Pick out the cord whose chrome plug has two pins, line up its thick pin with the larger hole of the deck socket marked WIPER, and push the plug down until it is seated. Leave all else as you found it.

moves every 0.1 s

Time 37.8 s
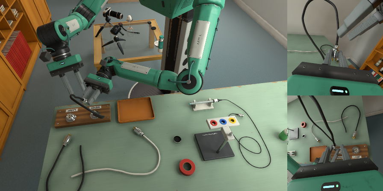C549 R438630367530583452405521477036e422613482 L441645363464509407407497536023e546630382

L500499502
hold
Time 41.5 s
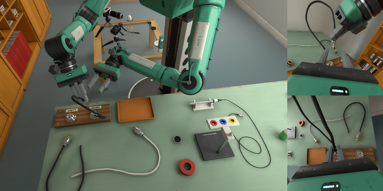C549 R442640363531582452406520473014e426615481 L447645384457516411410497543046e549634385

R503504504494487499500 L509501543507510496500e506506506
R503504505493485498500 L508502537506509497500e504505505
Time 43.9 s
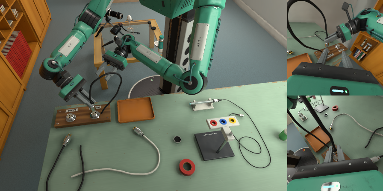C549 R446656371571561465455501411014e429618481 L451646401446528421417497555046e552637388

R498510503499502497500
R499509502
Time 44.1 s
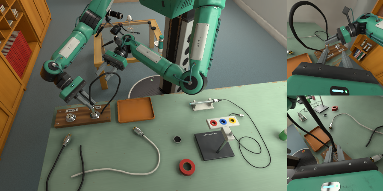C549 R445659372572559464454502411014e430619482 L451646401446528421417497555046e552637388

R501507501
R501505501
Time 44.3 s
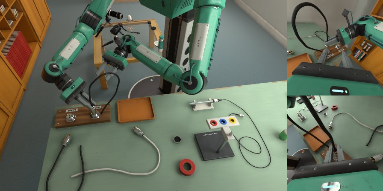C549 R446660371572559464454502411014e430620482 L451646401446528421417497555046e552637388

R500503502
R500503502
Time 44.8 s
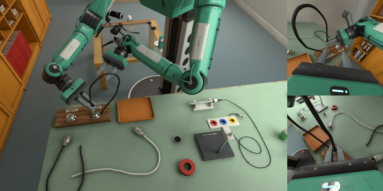C549 R446661371572559463454501411014e431620481 L451646401446528421417497555046e552637388

R500504502
R500506502
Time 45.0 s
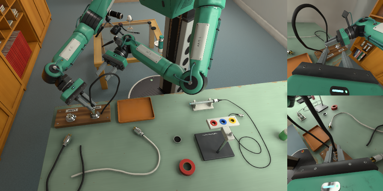C549 R446661371572559464454501411014e431620481 L451646401446528421417497555046e552637388

R500509502
R500510502
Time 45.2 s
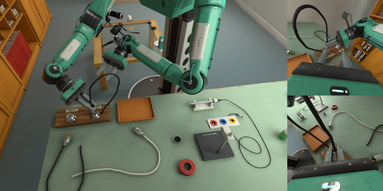C549 R446662371573558463454501411014e431619481 L451646401446528421417497555046e552637388

R500512502
R501514502
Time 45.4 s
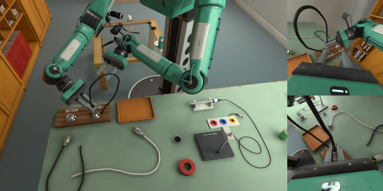C549 R445662371573558463454501411014e431619480 L451646401446528421417497555046e552637388

R501515502
R500514502
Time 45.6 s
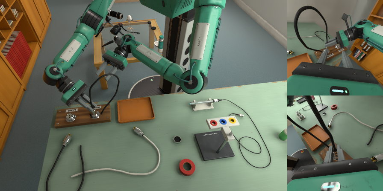C549 R446663371573558463454501411014e431619480 L451646401446528421417497555046e552637388

hold
hold
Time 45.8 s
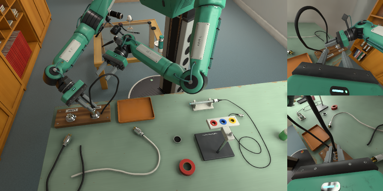C549 R445663371573557463454501411014e432619480 L451646402446528421417497555046e552637388

hold
hold
R501509502
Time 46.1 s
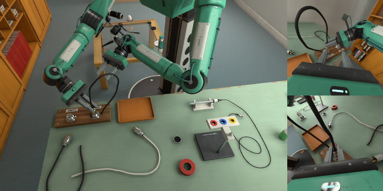C549 R445663371573557463454501411014e432619480 L451646401446528421417497555046e552637388

R501504502
R501501502
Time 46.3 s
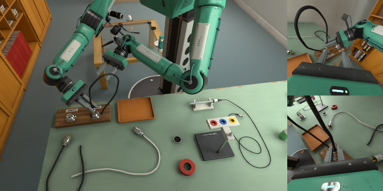C549 R445663371573558463454501411014e431620480 L451646401446528421417497555046e552637388

R501498502
R501496502
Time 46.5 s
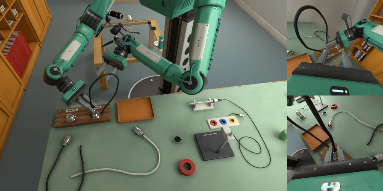C549 R446663371572559463454502411014e431620481 L451646401446529421417497555046e552637388

R500495502
R500494502
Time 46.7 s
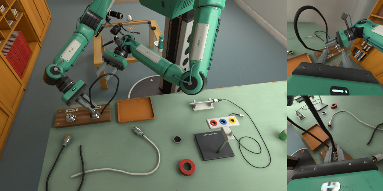C549 R446663371572559464454502411014e431620481 L451646401446529421417497555046e552637388

hold
hold
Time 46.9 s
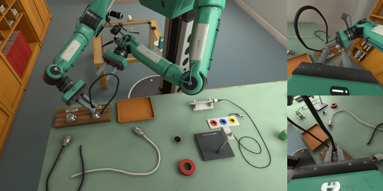C549 R446663371572560464454502411014e431620481 L451646401446529421417497555046e552637388

R500496502499500500534
R500497502
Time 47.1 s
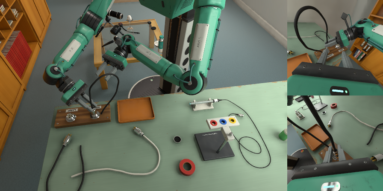C549 R446662371572559463454501411029e431620482 L451646401446528421417497555046e552637388

R500499502
R499502503
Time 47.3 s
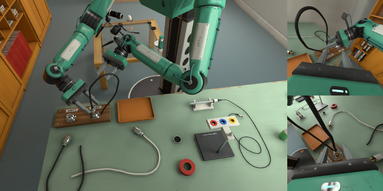C549 R446663372572559463454501411048e431620482 L451646401446528421417497555046e552637388

R494498504
R488494508
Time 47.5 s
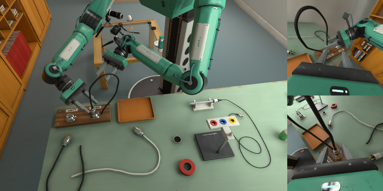C549 R444662372572559463454501411048e430620482 L451646401446528421417497555046e552637388

R481488512
R475483514
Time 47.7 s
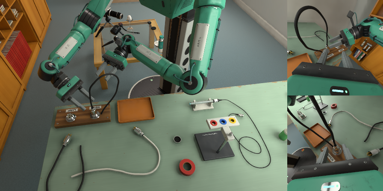C549 R439659375572559463454501411048e427620484 L451646401446528421417497555046e552637388

R472476515e486494506
R472472516
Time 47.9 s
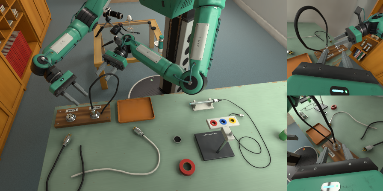C549 R432654378572559463454501411048e424619486 L451646401446528421417497555046e552637388

R475473515
R477475513
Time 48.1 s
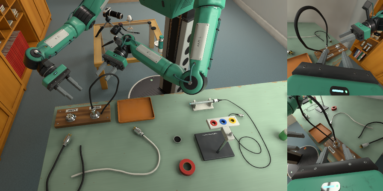C549 R427648381572559463454501411048e420617489 L451646401446528421417497555046e552637388

R482479510
R488486507
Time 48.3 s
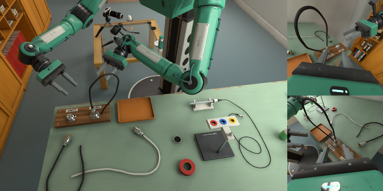C549 R423644383572559463454501411048e418615490 L451646401446528421417497555046e552637388

R495492504
hold
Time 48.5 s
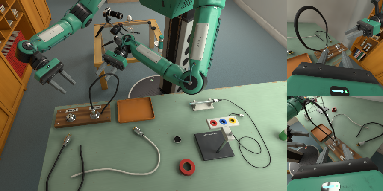C549 R422643383572559463454501411048e417615491 L451646401446528421417497555046e552637388

hold
hold
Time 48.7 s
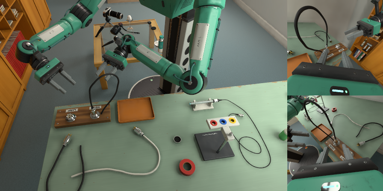C549 R422643383572559463454501411048e417615491 L451646401446528421417497555046e552637388

hold
hold
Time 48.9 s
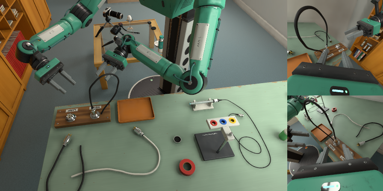C549 R422643383572559463454501411048e417615491 L451646401446528421417497555046e552637388

hold
hold
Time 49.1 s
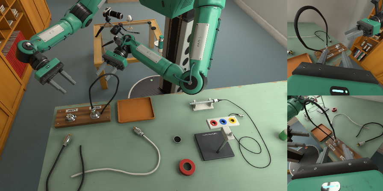C549 R422643383572559463454501411048e417615491 L451646401446528421417497555046e552637388

hold
hold
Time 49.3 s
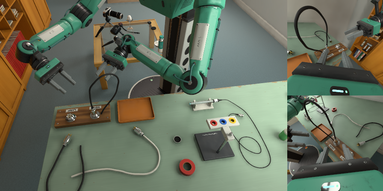C549 R422643383572559463454501411048e417615491 L451646401446528421417497555046e552637388

done
